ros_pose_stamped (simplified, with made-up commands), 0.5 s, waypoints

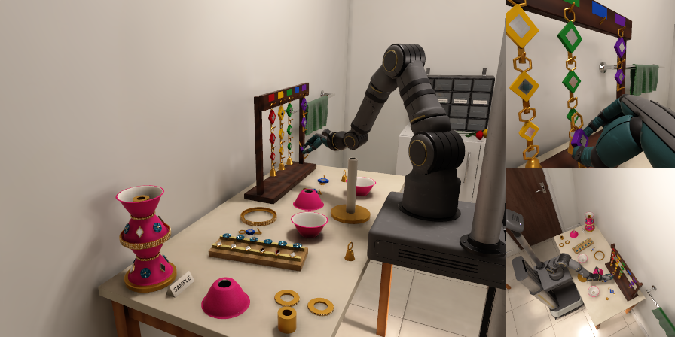R 511 -274 154, 78 19 -60, 43 -86 28, 8, tips 13 24 104, 13 52 105, 5 38 54. Base. Camera 17 1027 537, 46 -83 -31, -88 -47 -3
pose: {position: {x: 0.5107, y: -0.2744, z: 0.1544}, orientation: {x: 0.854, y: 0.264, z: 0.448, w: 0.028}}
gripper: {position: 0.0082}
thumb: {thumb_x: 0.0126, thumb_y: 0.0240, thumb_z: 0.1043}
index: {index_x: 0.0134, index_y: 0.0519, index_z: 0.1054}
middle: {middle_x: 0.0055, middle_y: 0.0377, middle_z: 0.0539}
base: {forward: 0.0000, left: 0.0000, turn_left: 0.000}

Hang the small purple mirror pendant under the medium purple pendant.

pose: {position: {x: 0.5401, y: -0.4218, z: 0.1677}, orientation: {x: 0.771, y: 0.215, z: 0.557, w: 0.223}}
gripper: {position: 0.0000}
thumb: {thumb_x: 0.0136, thumb_y: 0.0345, thumb_z: 0.1016}
index: {index_x: 0.0148, index_y: 0.0414, index_z: 0.1024}
middle: {middle_x: 0.0056, middle_y: 0.0376, middle_z: 0.0531}
base: {forward: 0.0000, left: -0.0001, turn_left: 0.000}
